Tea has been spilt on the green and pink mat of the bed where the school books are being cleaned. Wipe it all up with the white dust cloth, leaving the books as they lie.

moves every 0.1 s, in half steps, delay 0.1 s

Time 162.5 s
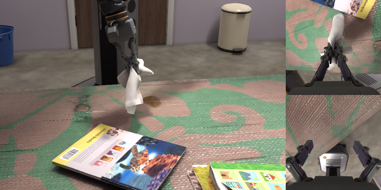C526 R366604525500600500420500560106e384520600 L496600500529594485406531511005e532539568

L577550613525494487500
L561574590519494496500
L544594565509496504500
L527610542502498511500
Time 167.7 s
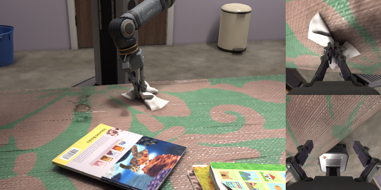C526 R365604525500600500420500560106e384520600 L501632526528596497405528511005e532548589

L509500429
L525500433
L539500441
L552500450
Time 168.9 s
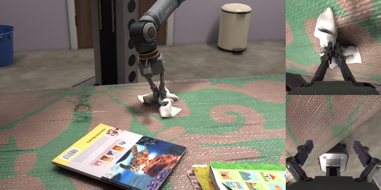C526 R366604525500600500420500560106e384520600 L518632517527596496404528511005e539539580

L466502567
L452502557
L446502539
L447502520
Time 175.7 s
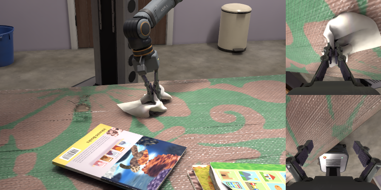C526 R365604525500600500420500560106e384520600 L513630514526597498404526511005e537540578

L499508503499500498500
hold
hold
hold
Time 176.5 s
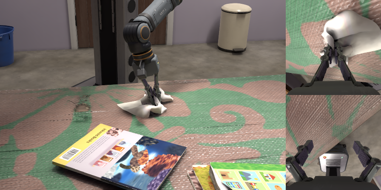C526 R366604525500600500420500560106e384520600 L513632514527596497404527511005e535543580

L505500509
L507500515
L496500516
L479500512
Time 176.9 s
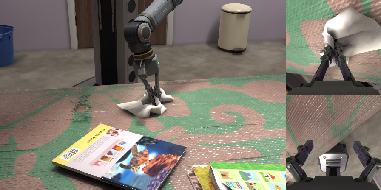C526 R365604525500600500420500560106e384520600 L513632515527596497404527511005e535542580

L473500493
L477500474
L499500463
L522500466
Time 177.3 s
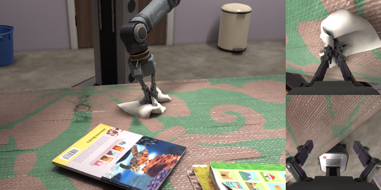C526 R365604525500600500420500560106e384520600 L510632514527596497404527511005e533544580

L539500484
L549500503
L543500525
L532500542
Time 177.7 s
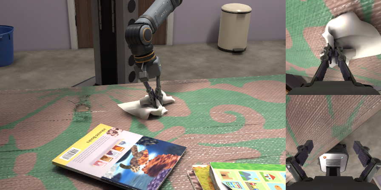C526 R365604525500600500420500560106e384520600 L515632511527596497404527511005e533543578

L510500552
L491500555
L471500545
L456500531
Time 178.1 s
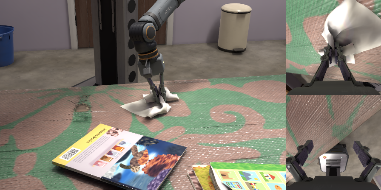C526 R366604525500600500420500560106e384520600 L517633518527596496404527511005e539539580

L448502510
L446502492500500500500
L456502473
L466500460
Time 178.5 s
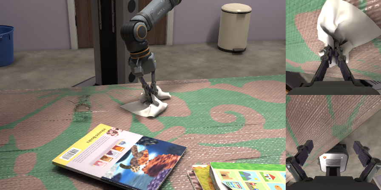C526 R366604525500600500420500560106e384520600 L510633519527596497404527511005e536543583

L486500450
L503502447
L523500453
L538500463
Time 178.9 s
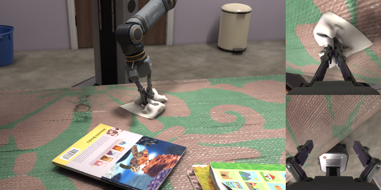C526 R365604525500600500420500560106e384520600 L507633512527596498404527511005e530547580

L549500480
L555500498
L550500521
L537500538
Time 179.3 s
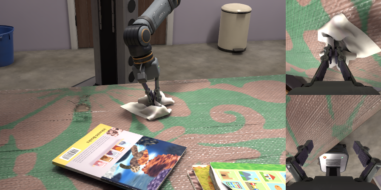C526 R365604525500600500420500560106e384520600 L514633509527596497404527511005e531545577

L515500549
L494502552
L477502539
L466502525
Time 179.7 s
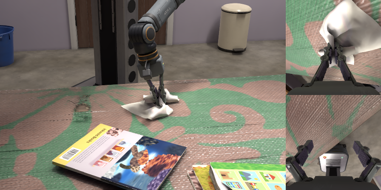C526 R366604525500600500420500560106e384520600 L517633515527596496405528511005e537540579

L469500511
hold
hold
hold
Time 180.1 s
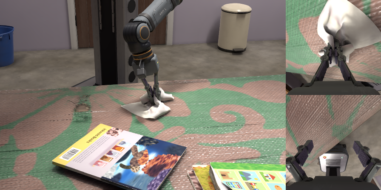C526 R365604525500600500420500560106e384520600 L513633517527596497405528511005e536542581

hold
hold
L493478500
L486456499499500503500
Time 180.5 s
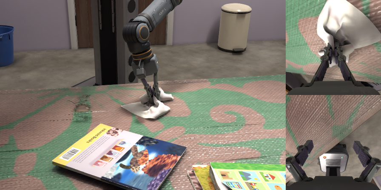C526 R366604525500600500420500560106e384520600 L512633517527596497404527511005e535543581

L474420495
L459392494500500504500
L438382490501500506500
L416386488502500508500
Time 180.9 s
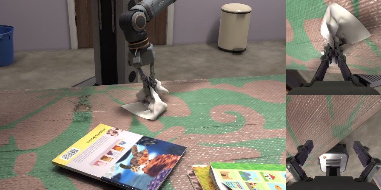C526 R366604525500600500420500560106e384520600 L508621516526597496404526511005e540537578

L391412481501500509500
L370438478500500512500
L355464473500500512500
L348478472500500512500
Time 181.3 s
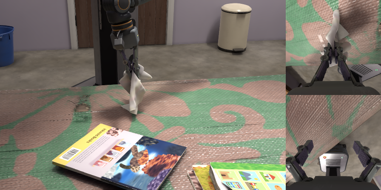C526 R365604525500600500420500560106e384520600 L492609513521598497403521511005e538536573

L343486471500500512500
L341488472497502511500
L341488472497502511500
L342490474497500511500
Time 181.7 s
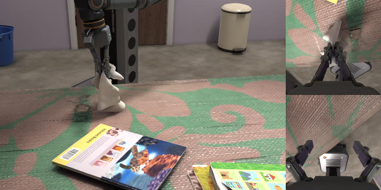C526 R365604525500600500420500560106e384520600 L469607508515599497402515511005e514554574

L344494473498500513500
L346502473498500513500
L365526476497502511500
L388554481496502509500
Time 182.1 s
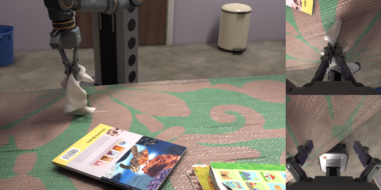C526 R365604525500600500420500560106e384520600 L446607504509600497401510511005e489559572

L422584486
L449600493497500507500
L471596499
L484580500
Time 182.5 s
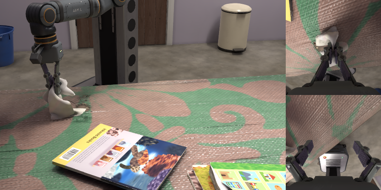C526 R365604525500600500420500560106e384520600 L433619501506600497401507512005e476557571

L494552501
L498528501
hold
hold
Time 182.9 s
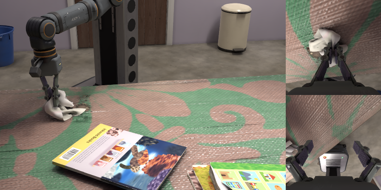C526 R365604525500600500420500560106e384520600 L432627501505600496401506511005e473557571

hold
hold
L501498502500500500540
L501498502500500500540
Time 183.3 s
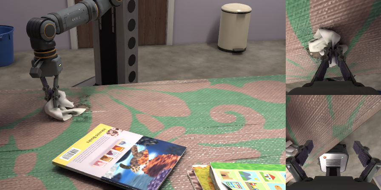C526 R365604525500600500420500560106e384520600 L432628501505600496401506511005e473557571

L501498502500500500540
L501498502500500500540
L501498502500500500536
hold
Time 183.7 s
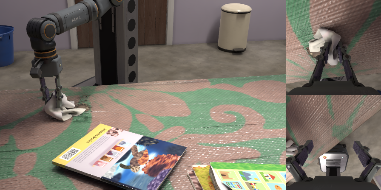C526 R365604525500600500420500560106e384520600 L432628501505600496401506511029e473557571

hold
hold
L499494503500500500540
L500476507500500500540
